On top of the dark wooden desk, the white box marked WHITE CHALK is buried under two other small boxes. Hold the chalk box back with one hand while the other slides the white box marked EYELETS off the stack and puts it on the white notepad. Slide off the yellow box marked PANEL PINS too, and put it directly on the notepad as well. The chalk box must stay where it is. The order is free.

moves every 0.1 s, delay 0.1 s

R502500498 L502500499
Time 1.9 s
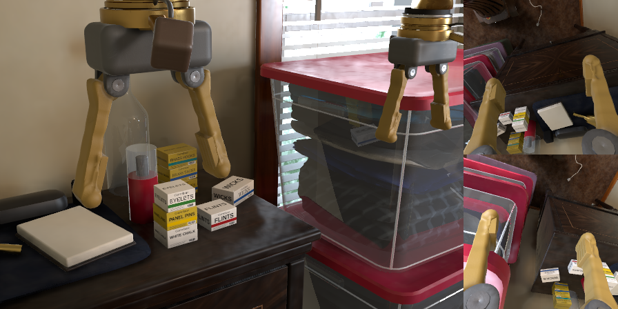C518 R563552431500600500417500445100e639485414 L484542354501600501417501444100e562478353

Re487517519 L501499498
Re489522530
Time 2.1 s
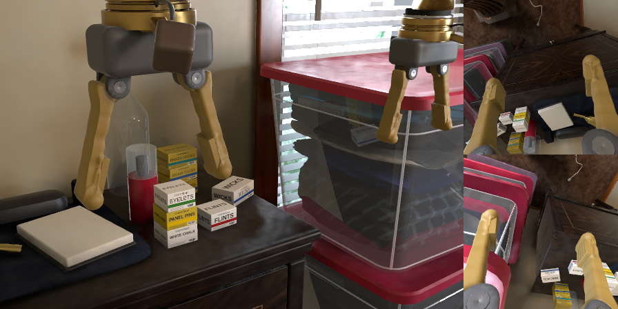C518 R563552431500600500417500445100e639485414 L484542354500600500417501444100e562478353

Re492527540
Re492532544
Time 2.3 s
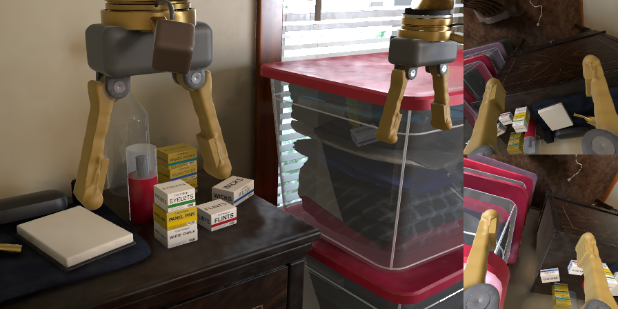C518 R562552431501600500417501444100e640485416 L484542354500600500417501444100e562478353

Re491535544
Re489538542
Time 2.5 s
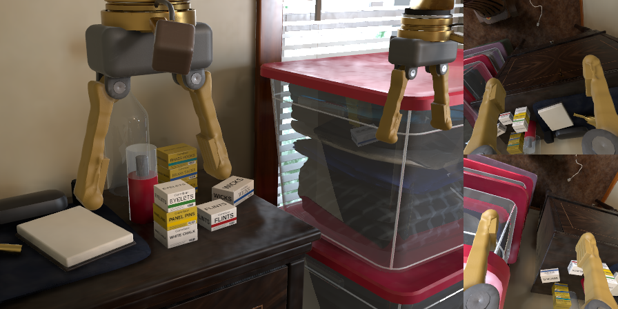C518 R562552431501600500417501444100e640488422 L484542354500600500417501444100e562478353

Re487541540
Re486543536 L501499498
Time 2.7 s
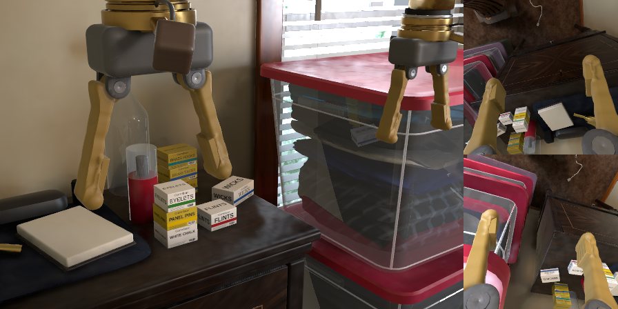C518 R562552431501600500417501444100e641491428 L484542354500600500417501444100e562478353

R501500498500500501460e485543532 L501499500500500500469
R492504493501499507460e487536525 L501503511503500502500
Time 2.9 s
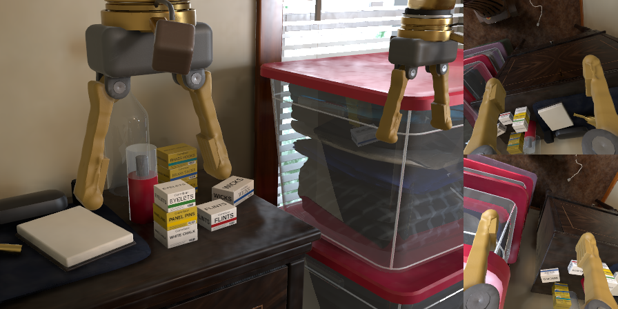C518 R562552431501600500417501444100e640496433 L484542354500600500417501444100e562478353

R481509487501498513460e490527517 L500508525506500504500
R471514481502497519460e491520511 L499513541510500506500
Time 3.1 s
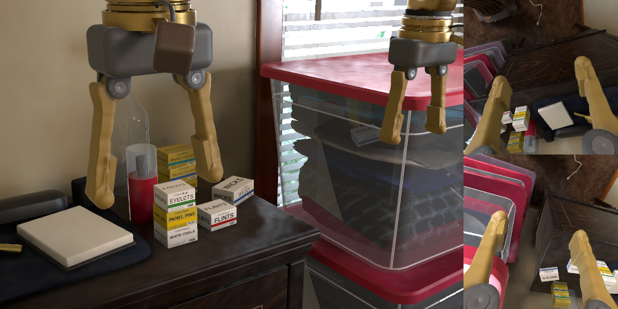C518 R561552430497600500417498444071e640501438 L484542356500600502417501444074e562478354

R467515479503497522460e493517508 L499516553512500508500
R464516478503497524460 L499519561514500509500
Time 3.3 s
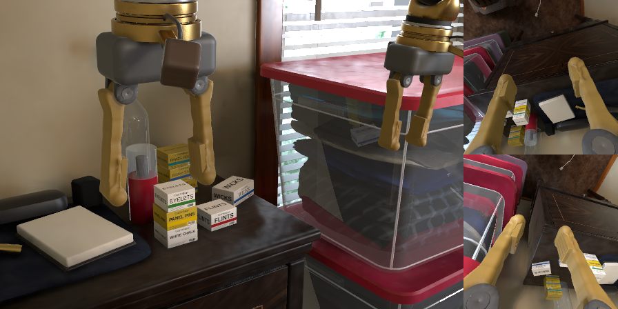C518 R556555428487599501419490443036e640503439 L484545363496600507417501445069e564478355

R463516479503497525500 L499519565514499510500
R463515480502497525500 L499520566515499510500
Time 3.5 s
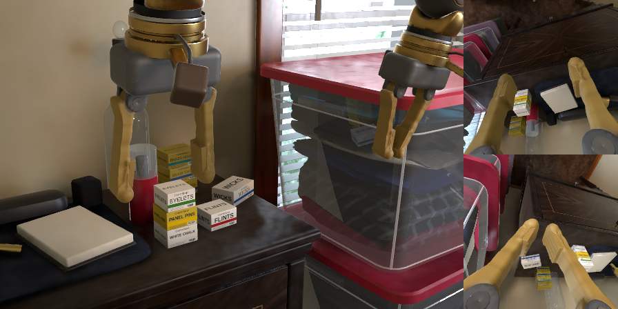C518 R550558424474597503421481441000e640504440 L483548373491599514417500445069e565479357

R462515482502496525500e490518507 L499520566515499510500e494517527
R460515485502496525500e487521507 L498520566516500510500e492518527
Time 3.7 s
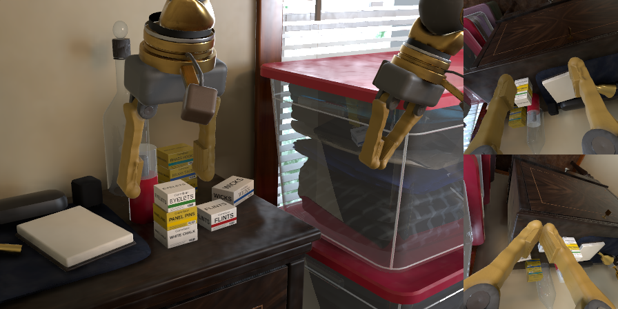C518 R544560422462592503425471440000e639504440 L483551384486597522417500444069e567480359

R457516489503496525500e483524506 L498520566515500510500
R453516493503496525500e479527504 L498519566515500510500
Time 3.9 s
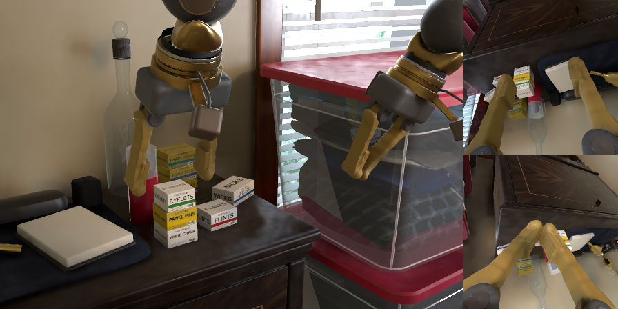C518 R538563420450586503431462438000e638506441 L482554395480594529417500444069e568481362

R450516496503496525500e476531503 L499519565515500510500
R448516499503496524500e473536502 L499519565516500510500e478518517
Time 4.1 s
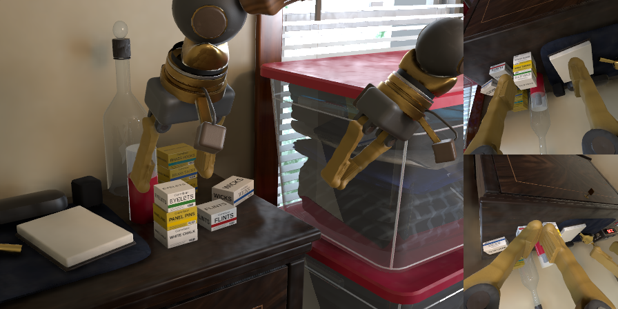C518 R530565419438579503438454436000e636508441 L481558406475590536417500444069e568483365

R448516502503496524500e472542502 L499519564516500510500e474518515
R447517504503496524500e470548502 L499516556514499508500e472519515
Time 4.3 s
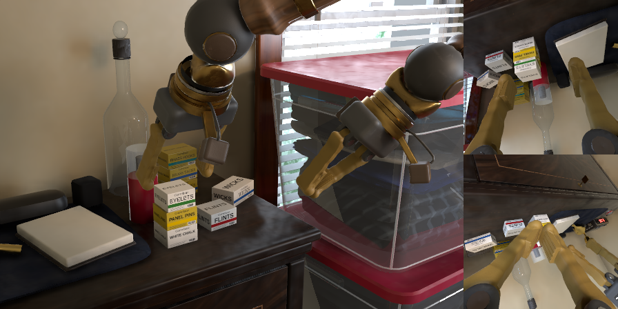C518 R521568419429570503446447435000e633511440 L481561416471585543417500444069e567484366

R448518505503496524500e470559503 L499512545512499507500e475520518
R452517505502497523500e472565503 L500507529e480519518
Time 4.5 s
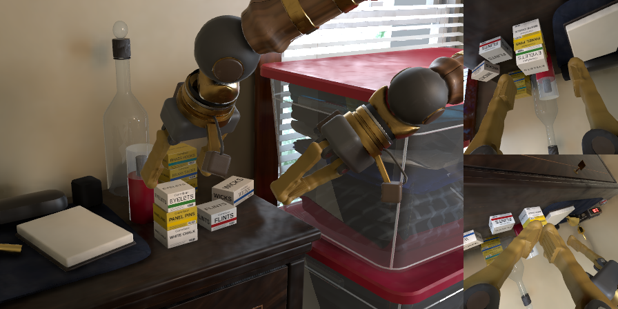C518 R512571420420560502454442433000e629516440 L480564426467581549417500444069e565485366

R459515505502497520500e474565500 L501504514
R473511502502498514500e481548497
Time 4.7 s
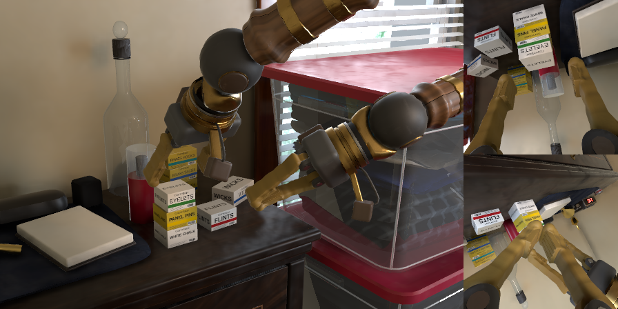C518 R504573421413550501463437432000e625525441 L480565431465578552418500443069e563486367

R487507500 L501499499
R497504498 L501498497501500501500
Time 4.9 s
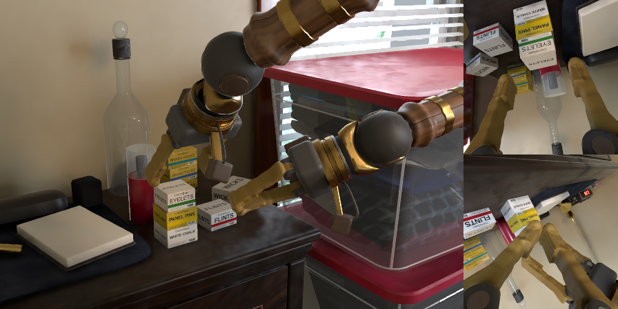C518 R499574422410543500469435431000e622534441 L480566432464577553417500444069e562486367

hold
hold
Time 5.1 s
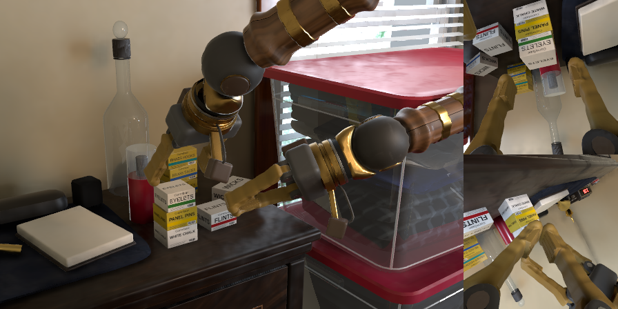C518 R498575422409541500470435430000e621536441 L480565432464577553417500444069e562486367

hold
hold
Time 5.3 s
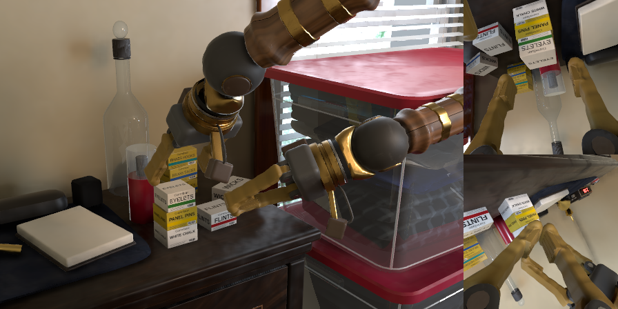C518 R498575422409541501470435430000e621537441 L480565432464577553417500444069e562486367

hold
R505502496
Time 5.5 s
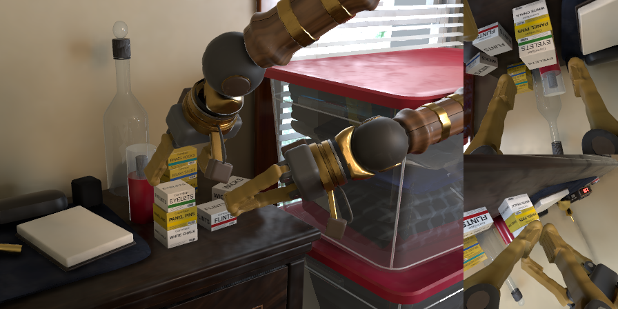C518 R498575422409541501470435430000e621537441 L480565432464577553417500444069e562486367

R505502495 L501499496
hold
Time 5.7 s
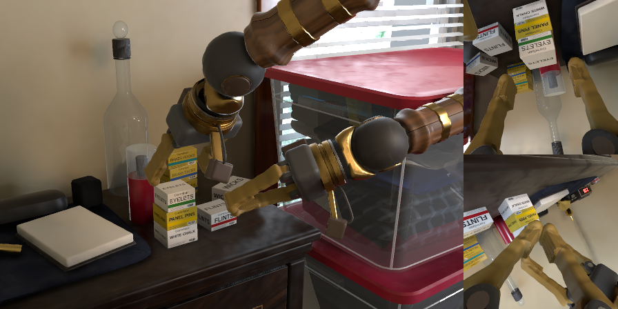C518 R498575422409541501470435430000e621537441 L480565432464577553417500444069e562486367

hold
hold
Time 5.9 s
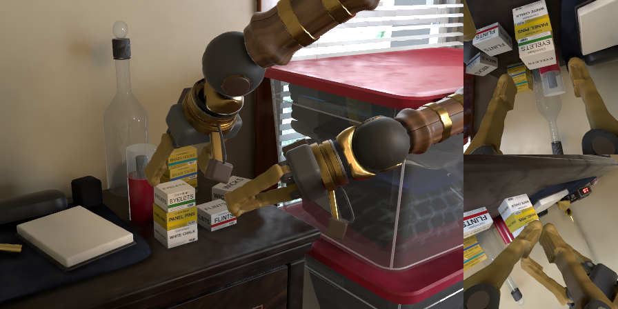C518 R498575422409541501470435430000e621537441 L480565431464577553417500444069e562486366

hold
R496511499500500502500 L499505500
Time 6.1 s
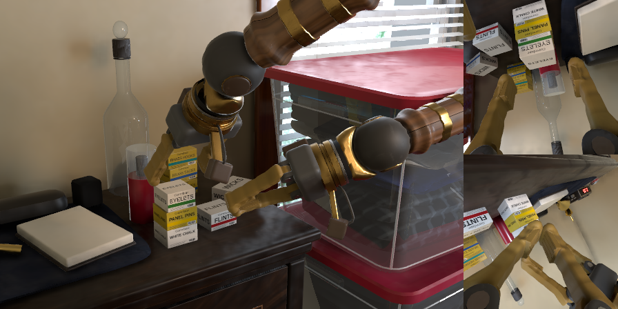C518 R498575422409541501470435430000e621537441 L480565431464577553417500444069e562486366

R488520501500499504500 L498511502
R482529502500499506500 L496517503500501500500
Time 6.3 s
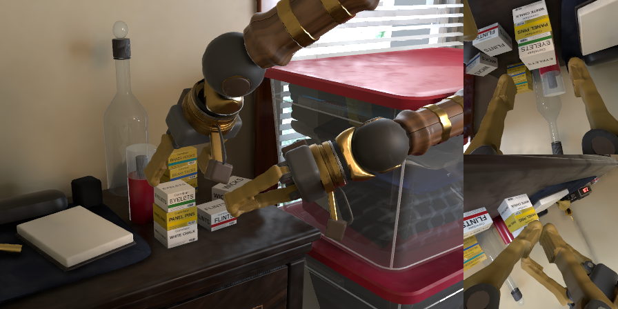C518 R497575422408540501471434430000e621537441 L480566432464577553417500444069e562486366

R479531503501499506500 L494519504
R481530502501499506500 L495517503
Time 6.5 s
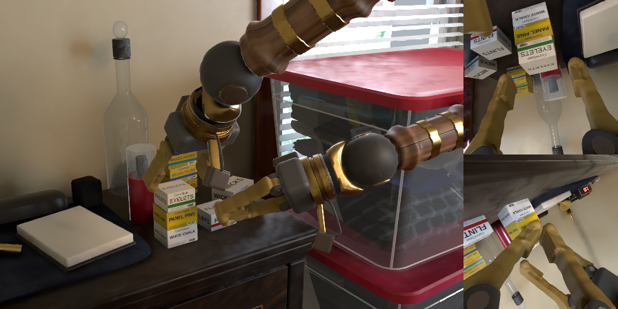C518 R493580423407537500474433430000e619543440 L479569433464577553417500444069e560487367

R483527502 L497513501
R487523502 L499509500
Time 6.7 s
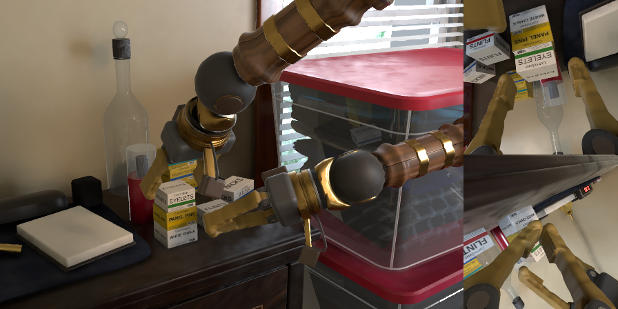C518 R489584424406533500477433430000e617550438 L478572434464577553417500444069e557488367

R490516503500500501500 L499508500
R494510502 L499507499
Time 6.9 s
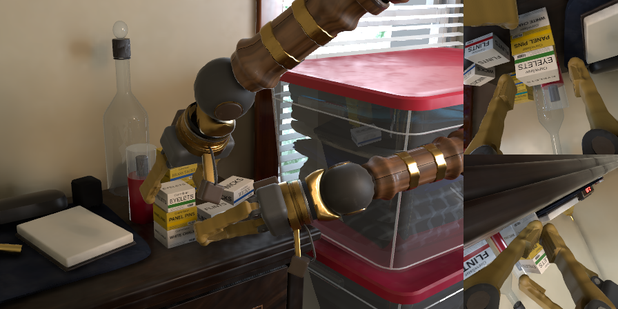C518 R486588425405532499478433429000e615554435 L478573434465577553417500444069e556489368

R498506501 L499506499
L500504498
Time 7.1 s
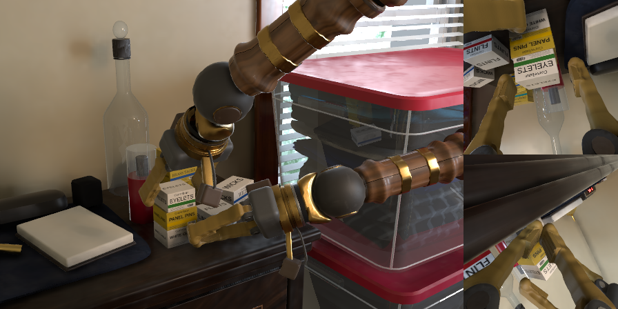C518 R484588426405532499478433429000e613555432 L477575435465577553417500444069e555489368

R506504496
hold
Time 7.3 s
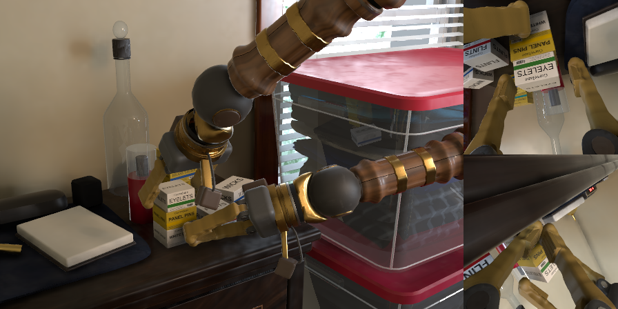C518 R483588427405531500478433429000e612555430 L477575435464577553417500444069e554490368

L501500497501500500474
hold
